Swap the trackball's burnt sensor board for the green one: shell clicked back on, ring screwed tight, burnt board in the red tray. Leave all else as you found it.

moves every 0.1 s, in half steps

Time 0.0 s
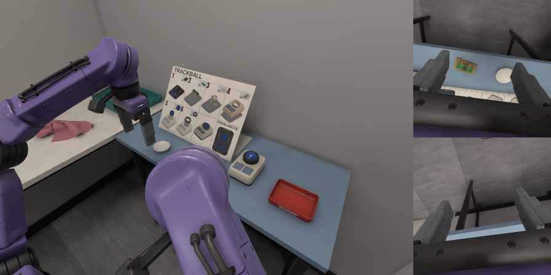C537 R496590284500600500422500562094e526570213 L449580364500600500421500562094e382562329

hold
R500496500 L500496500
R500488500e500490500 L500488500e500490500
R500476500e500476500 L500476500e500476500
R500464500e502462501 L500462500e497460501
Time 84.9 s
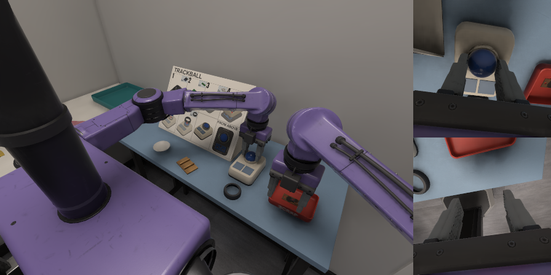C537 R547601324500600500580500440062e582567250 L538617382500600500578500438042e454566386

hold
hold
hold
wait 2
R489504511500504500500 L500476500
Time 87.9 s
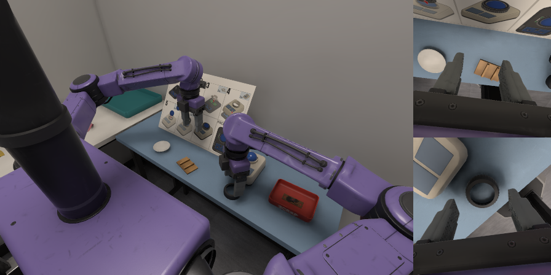C537 R519621352500600500526500403076e576568291 L483601406500600500578500438054e401560401

R498554499
R498548499e501532503
R500540500e501526498 L500500500
Re500518500
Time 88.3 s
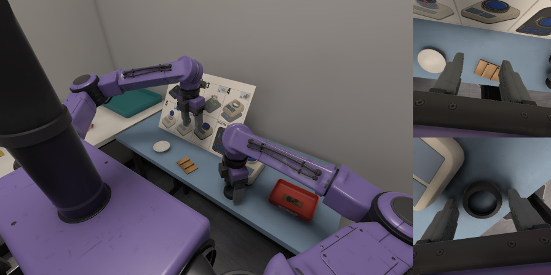C537 R519629352500600500526500403076e576573291 L483601406500600500578500438054e401560401

hold
R501504498
hold
R500500500500500500473
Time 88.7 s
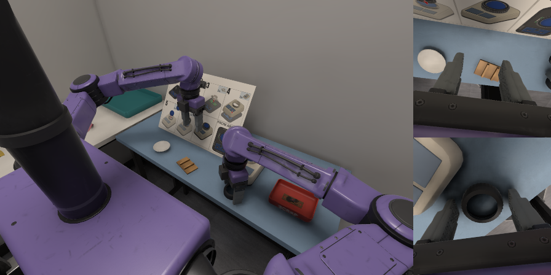C537 R519630352500600500526500403076e577574291 L484601406500600500578500438054e401560401

R500500500
hold
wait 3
R500492500
R499480502500504500500
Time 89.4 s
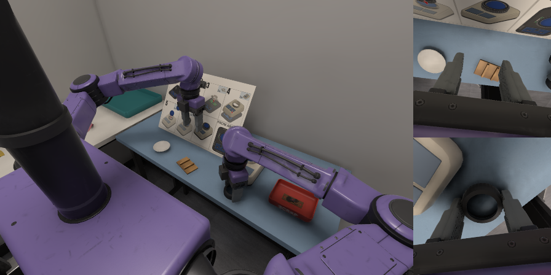C537 R519630352500600500526500403057e577574291 L484601406500600500578500438054e401560401

R505456509500514500500
R511432520500528500500e495458507
R529416545500548500500e491444511
R543414566500566500500e486442518
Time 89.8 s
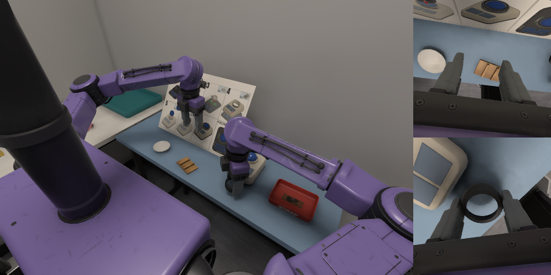C537 R520622355500600500514500401057e576568292 L484601406500600500578500438054e401560401

R558424588500580500500e477440529
R566438600500588500500e471448538
R567456607500584500500e469464543
R566472604501576498500e468478545
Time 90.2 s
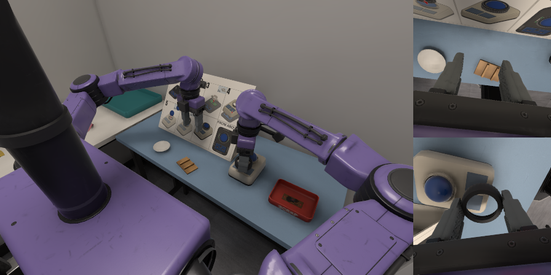C537 R530611369500600499470499405057e572560297 L484601406500600500578500438054e401560401

R556492587503558499500
R542508564503540499500
R526512537503522499500
hold
